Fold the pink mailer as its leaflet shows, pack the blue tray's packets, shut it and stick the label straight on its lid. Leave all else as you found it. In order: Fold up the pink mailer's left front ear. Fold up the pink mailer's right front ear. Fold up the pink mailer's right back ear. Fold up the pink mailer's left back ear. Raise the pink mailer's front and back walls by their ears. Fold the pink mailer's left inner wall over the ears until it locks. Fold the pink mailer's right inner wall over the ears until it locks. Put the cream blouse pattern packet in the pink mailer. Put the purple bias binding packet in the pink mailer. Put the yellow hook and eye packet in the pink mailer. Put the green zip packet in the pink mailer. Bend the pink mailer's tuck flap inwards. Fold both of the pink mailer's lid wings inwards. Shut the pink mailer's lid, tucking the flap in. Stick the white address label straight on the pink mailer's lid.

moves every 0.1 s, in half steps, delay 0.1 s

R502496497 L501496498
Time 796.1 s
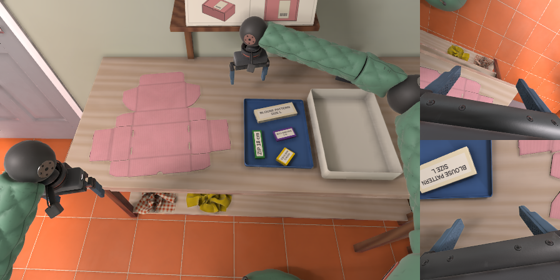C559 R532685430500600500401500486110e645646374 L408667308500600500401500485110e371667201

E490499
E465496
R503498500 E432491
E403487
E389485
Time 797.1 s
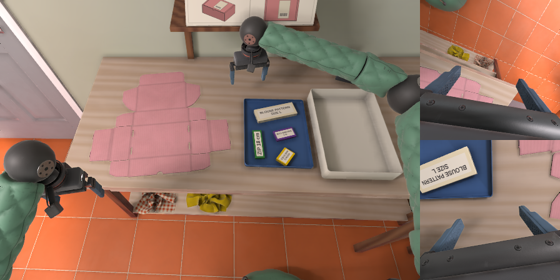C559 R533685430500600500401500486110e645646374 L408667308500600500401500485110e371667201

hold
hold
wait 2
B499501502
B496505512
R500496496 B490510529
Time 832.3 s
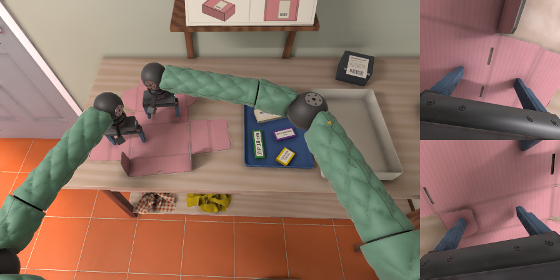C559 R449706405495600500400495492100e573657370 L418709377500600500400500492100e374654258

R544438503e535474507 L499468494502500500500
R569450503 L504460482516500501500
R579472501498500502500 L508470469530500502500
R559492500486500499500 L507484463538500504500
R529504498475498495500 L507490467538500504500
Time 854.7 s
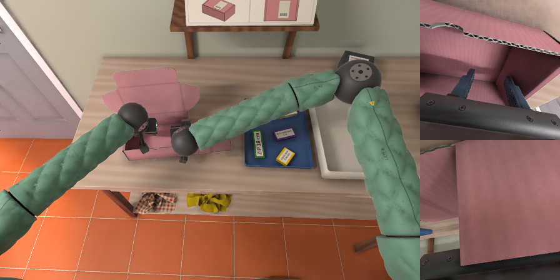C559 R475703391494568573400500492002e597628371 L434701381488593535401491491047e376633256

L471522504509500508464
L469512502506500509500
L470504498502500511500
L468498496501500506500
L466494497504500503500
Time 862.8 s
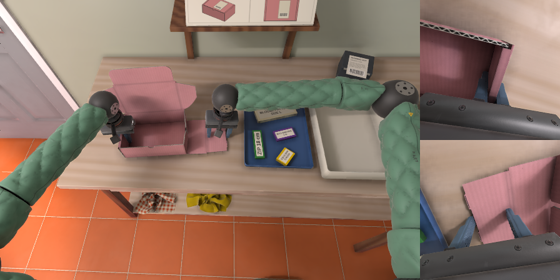C559 R503708382487599500401487496062e636651373 L417708378503600500400503496009e376637257

R494476499498500508500
R494466499500500512500e504498499
R490460498500500518500
R484462497499500524500 L508496500500500500500
R480470496498500528500 L510496500500500502500
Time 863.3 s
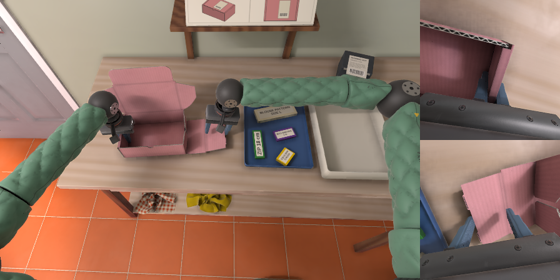C559 R501701382477597499403477497063e639650373 L416708378502600500400502496009e376637257

R480476498500500531500 L510496500500500502500
R478478498500500533500 L508496500500500502500
R476474497498500530500
R476476497499500526500
R476494495500500520500
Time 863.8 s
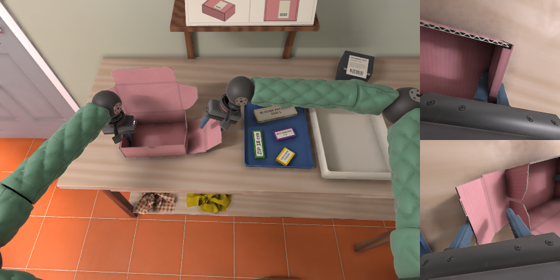C559 R495695382453588498412453497062e646656371 L417708378500600500400500496009e376636258

R480516496499500514500
R482532498e487526504
R482532500
R484504499500500498500
R484476497502500492500
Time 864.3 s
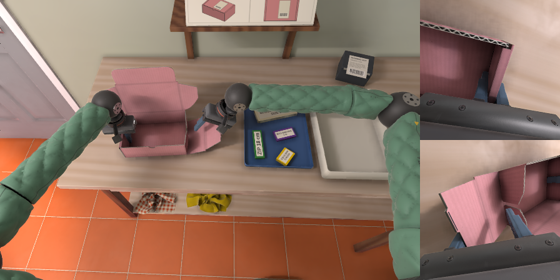C559 R489701382446584498416446497062e645662371 L417708378500600500400500496009e376636258

R480460496501500484500
R474456497501500476500
R466456497502500468500
R458458496503500464500
R452464497501500464500e377438504
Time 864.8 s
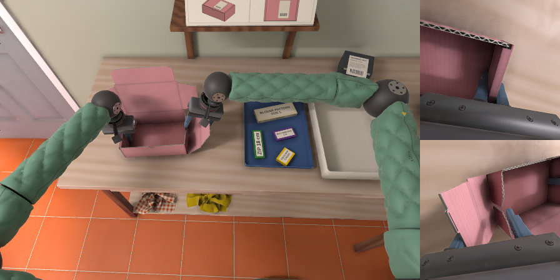C559 R482691382465594499406465496062e629651374 L417708378501600500400501496009e376636258

R448470496501500464500
R444478497503500466500
R442488497502500468500
R444500497502500478500
R448510496507500487500
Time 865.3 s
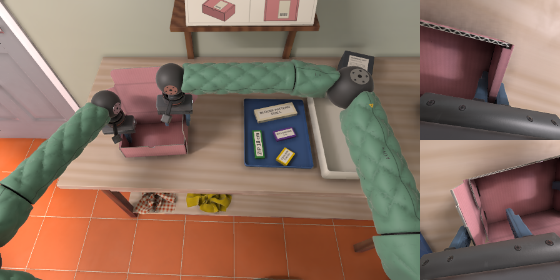C559 R466686381496600500400496496062e597636373 L417708378500600500400500496009e376636258

R457524502518500493500e431494486
R466534506529500498500e447498489
R480544508533500498500e459502492
R492548511531498496500
R500542510527498497500
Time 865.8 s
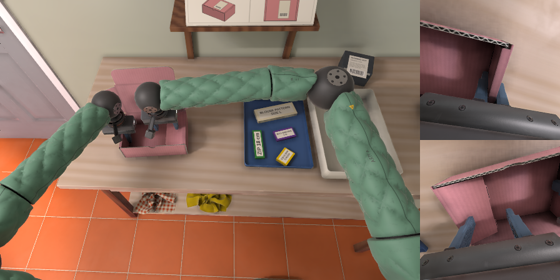C559 R457694382504598521400505496062e582632370 L417708378500600500400500496009e377636259

R506536509521498498500 L502496498500502500500
R507520505512498500500
hold
R504502499
hold
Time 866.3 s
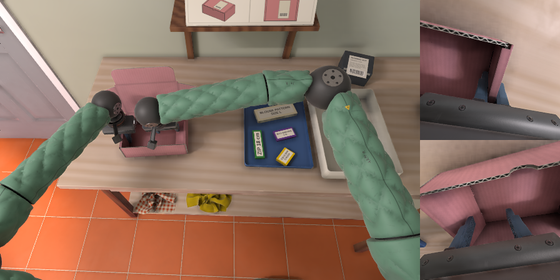C559 R457700384506594533400508496062e579631369 L417708378500600500400500496009e377636259

R504504501502500502460
R511512504509500498460
R521522506513498494460
R527524507514498493460
R529520508511498494477
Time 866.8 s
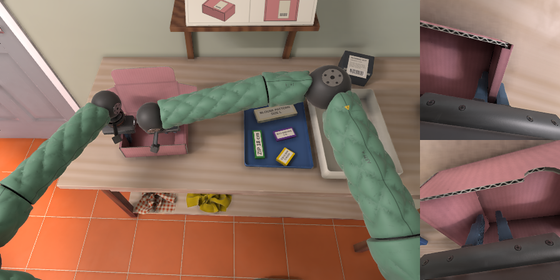C559 R459703385509592539401511496013e579630369 L417708378500600500400500496009e377636258

R532512504505498493500e502500500
R534504503502500492500e504500501
R536496501503500495500
R537496499505500497500
R538496502508500500500
